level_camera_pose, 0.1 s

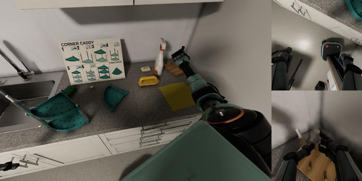R 357 490 787, 37 55 75, 90 0 -44, 9, tips 0 -14 145, 12 13 147, -12 12 146. L -471 434 12, 0 100 0, 85 0 53, 126, tips 0 75 145, 12 -74 147, -12 -74 147. Base. Head -32 48. Camera 594, 0 74 67, 100 0 0
R589622447537555575590500456009t500500500i500500500m500500500 L382609253500600500585500553126t500500500i500500500m500500500 B500500500 E500500

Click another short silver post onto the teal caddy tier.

R585618440530556577594498465000t500528484i500478489m500480490
